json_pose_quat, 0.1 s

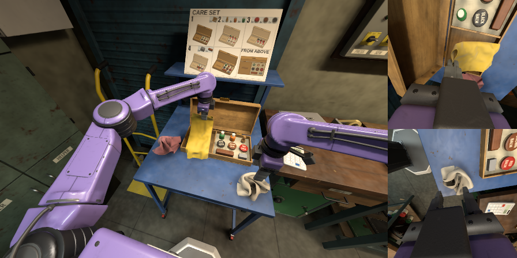R 416 -136 982, 0 0 -100, 100 2 0, 50. L 657 114 989, 20 0 -98, -98 -1 -20, 2. Base. Camera 129 22 1412, 69 20 -69, 27 -96 0
{"right": {"position": [0.416, -0.136, 0.982], "rotation": [0.002, 0.700, 0.714, 0.001], "gripper": 0.050}, "left": {"position": [0.657, 0.114, 0.989], "rotation": [0.073, -0.708, 0.699, -0.071], "gripper": 0.002}, "base": [0.000, 0.000, 0.000]}

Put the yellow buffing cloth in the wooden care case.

{"right": {"position": [0.416, -0.136, 0.983]}, "left": {"position": [0.672, 0.116, 0.977], "rotation": [0.089, -0.707, 0.697, -0.087], "gripper": 0.000}}
